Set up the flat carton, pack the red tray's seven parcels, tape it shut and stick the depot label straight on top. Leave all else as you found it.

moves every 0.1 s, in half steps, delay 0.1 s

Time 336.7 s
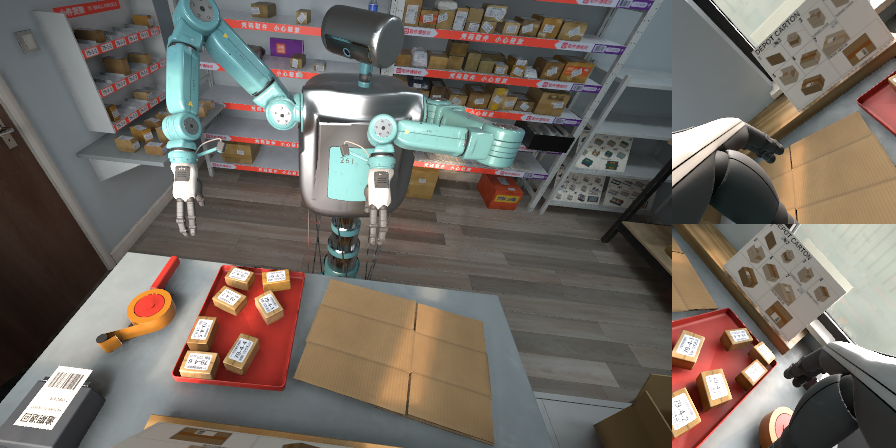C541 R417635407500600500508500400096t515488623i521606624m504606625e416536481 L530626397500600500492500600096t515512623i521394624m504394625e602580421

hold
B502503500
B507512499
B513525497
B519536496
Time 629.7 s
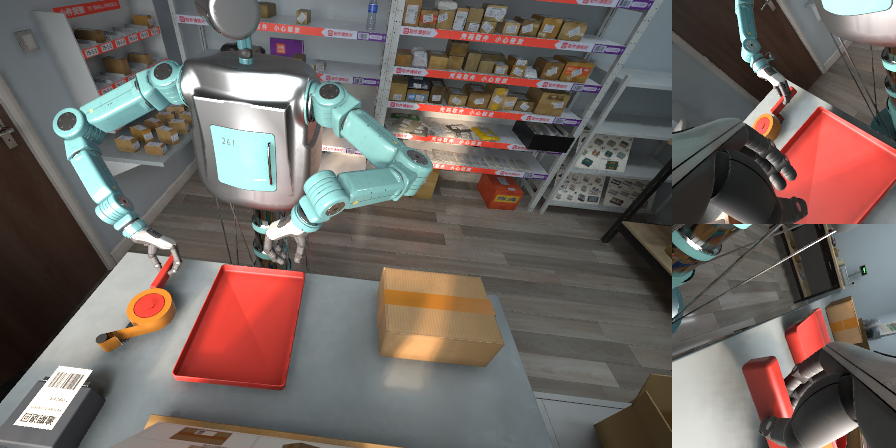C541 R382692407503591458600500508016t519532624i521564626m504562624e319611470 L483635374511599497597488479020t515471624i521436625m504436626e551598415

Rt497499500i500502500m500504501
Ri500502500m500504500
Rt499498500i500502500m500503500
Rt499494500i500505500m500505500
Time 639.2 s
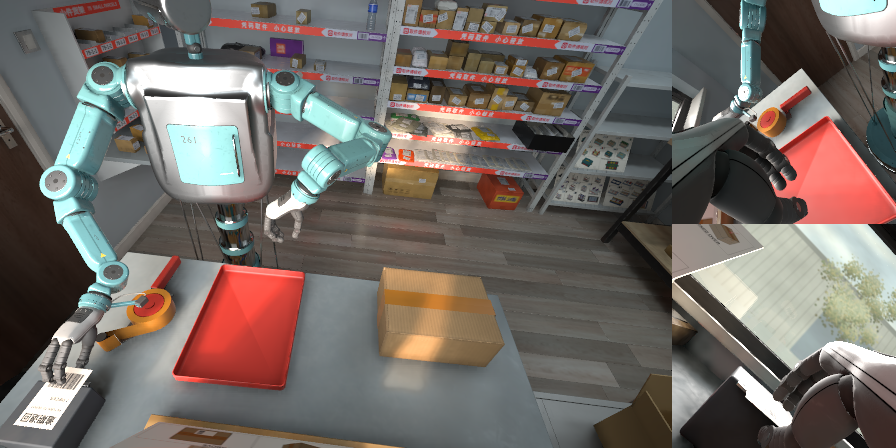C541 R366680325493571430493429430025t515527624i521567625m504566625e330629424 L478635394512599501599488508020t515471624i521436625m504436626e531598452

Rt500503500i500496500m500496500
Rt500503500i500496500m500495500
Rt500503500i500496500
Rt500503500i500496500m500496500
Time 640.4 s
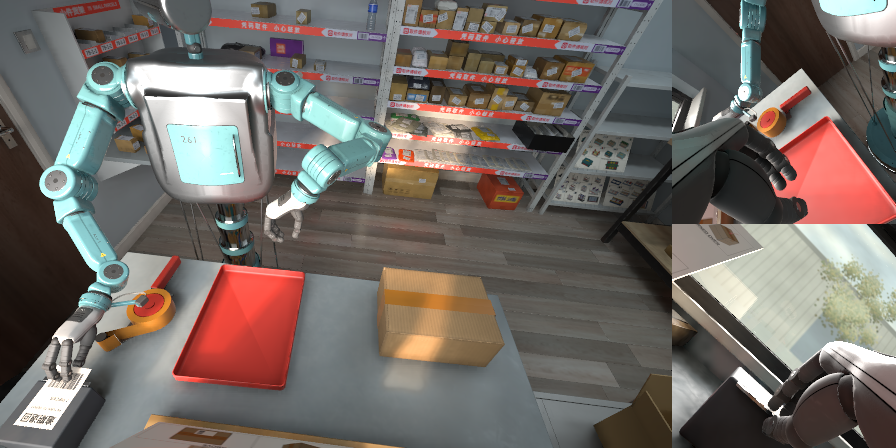C541 R366680325493571430493429430007t515534625i521556626m504557625e330629424 L478635394512599501599488508020t515471624i521436625m504436626e531598452

hold
Rt501507498i500494498
Ri500494498
Ri500493498m500495498
Rt500506498i499492497
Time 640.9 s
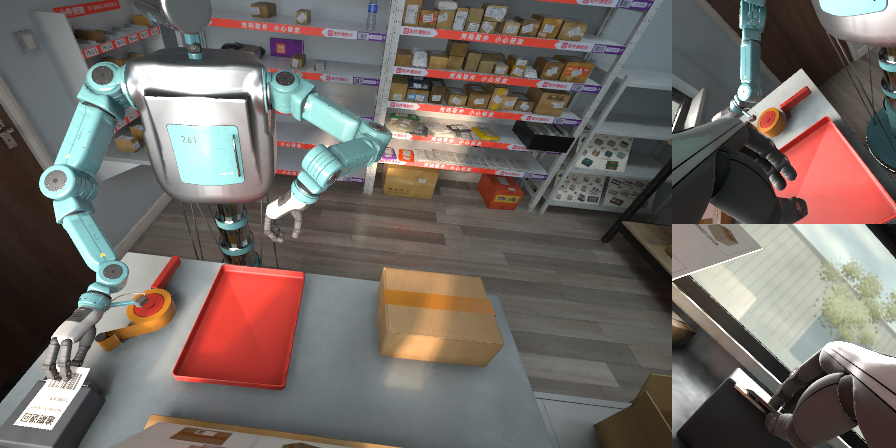C541 R366680324493570429493429430001t516539623i521554625m505555625e330628424 L478635394512599501599488508020t515471624i521436625m504436626e531598452

R500504500t500508497m500494497
R501492503t501509497i499491496
R502478508
R502464516t501509497i499491496m500495498
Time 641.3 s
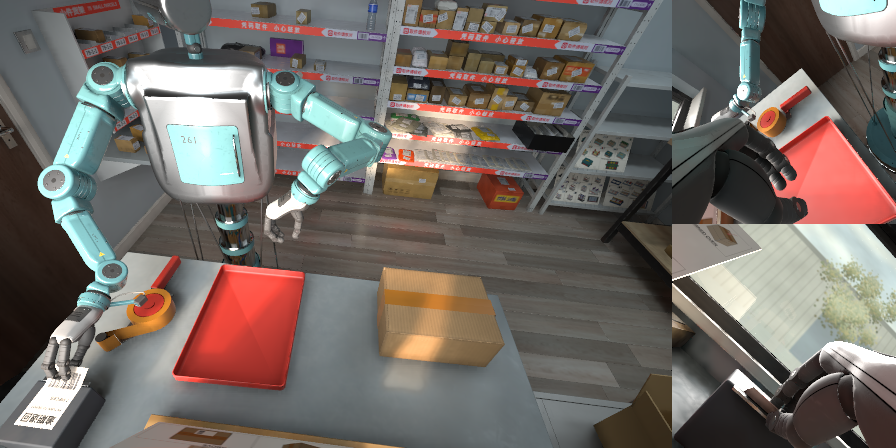C541 R366678324493571430493429430000t516540623i521553625m504553624e330628424 L478636394512599501599488508020t515471624i521436625m504436626e531598452

R502452518
R502448518i500493497e462478499
R503448521500498500500
R502450523500494500500
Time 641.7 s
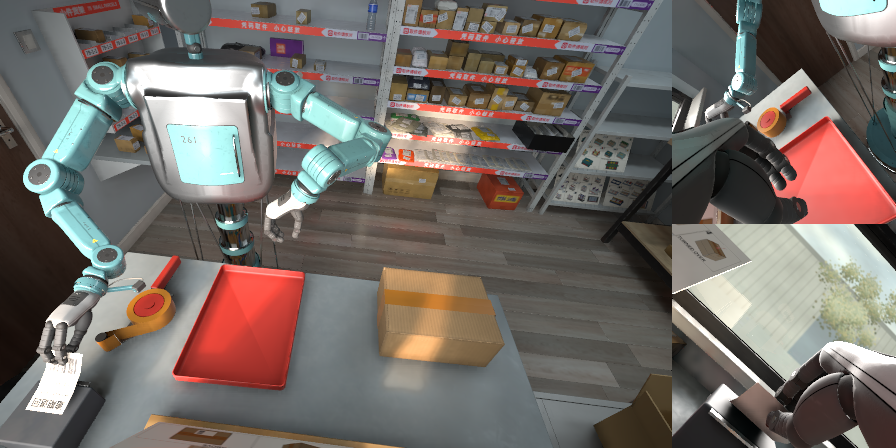C541 R367667329493571430493429430000t516540623i521551624m504552624e320624425 L478635394512599501599488508020t515471624i521436625m504436626e531598452

R502450523500488500500
R500454522500482500500
R498458521500476500500
R498460521500468500500
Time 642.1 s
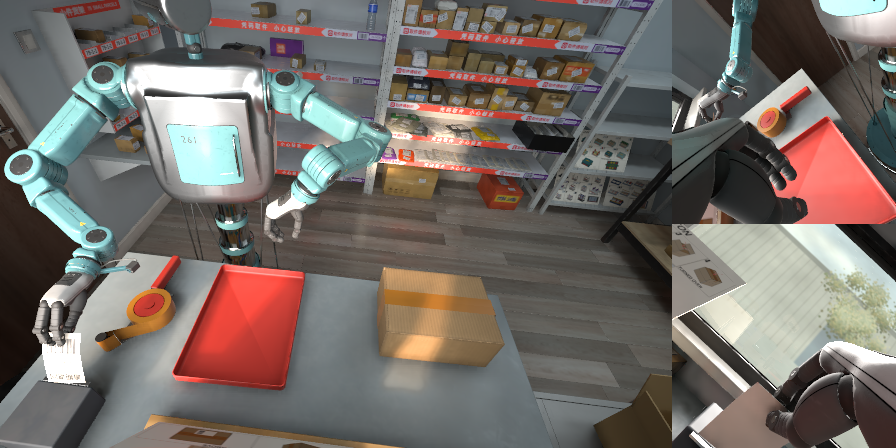C541 R367658334500571429501429429000t516540623i521551624m504552624e312620427 L478635394512599501599488508020t515471624i521436625m504436626e531598452

R498462521500464500500e447460515
R499464523501464498500e450460517
R498464521501464498500e454466522
R498466521500462500500e458468523
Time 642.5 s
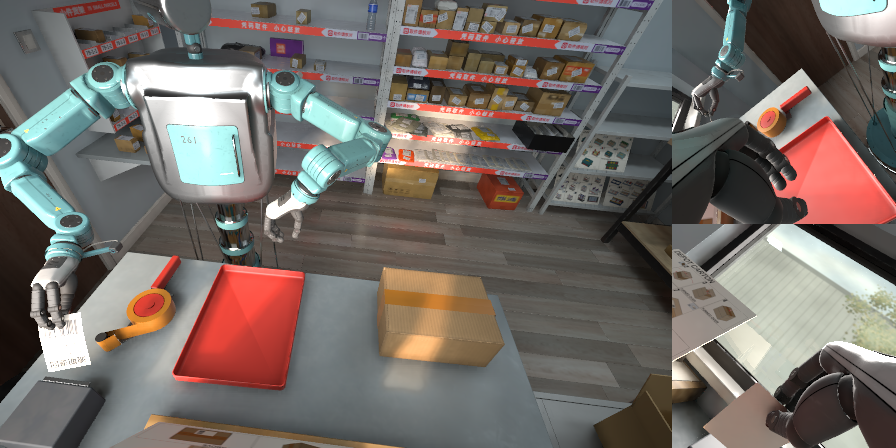C541 R368649339520571433521430432000t516540623i521551624m504552624e299611432 L478635394512599501599488508020t515471624i521436625m504436626e531598452

R498464521498462499500e464470522
R498464521500462500500
R498466518500466500500
R498480511501478498500
